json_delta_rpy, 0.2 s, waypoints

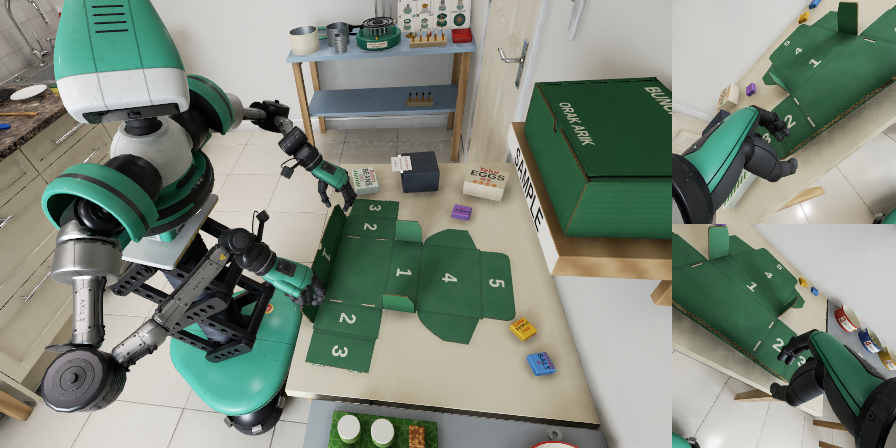R 424 -166 76, 0 0 -100, 100 2 0, 37, tips 15 21 124, 23 72 125, 6 73 125, -10 40 66, -21 39 60. L 436 156 78, 0 1 -100, -99 10 1, 37, tips 15 -21 124, 24 -73 125, 6 -73 126, -10 -40 66, -22 -39 60. Base. Camera 681 -636 784, -23 69 -69, 97 20 -11

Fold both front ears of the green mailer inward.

{"right": {"position": {"x": 6.2, "y": 0.5, "z": -15.4}, "rotation": {"roll": 0.0, "pitch": -0.1, "yaw": 0.0}, "grip": 0.31, "thumb": {"thumb_x": 0.0, "thumb_y": 4.0, "thumb_z": 0.0}, "index": {"index_x": 0.0, "index_y": -5.0, "index_z": 0.0}, "middle": {"middle_x": 0.0, "middle_y": -5.0, "middle_z": 0.0}, "ring": {"ring_x": -0.1, "ring_y": 0.3, "ring_z": 0.0}, "little": {"little_x": 0.0, "little_y": 0.0, "little_z": 0.3}}, "left": {"position": {"x": 6.3, "y": -0.5, "z": -14.4}, "rotation": {"roll": 0.0, "pitch": -0.1, "yaw": 0.0}, "grip": 0.30, "thumb": {"thumb_x": 0.0, "thumb_y": -4.0, "thumb_z": 0.0}, "index": {"index_x": 0.0, "index_y": 5.0, "index_z": 0.0}, "middle": {"middle_x": 0.0, "middle_y": 6.0, "middle_z": 0.0}, "ring": {"ring_x": 0.0, "ring_y": -0.1, "ring_z": -0.7}, "little": {"little_x": 0.2, "little_y": -0.1, "little_z": 0.0}}}
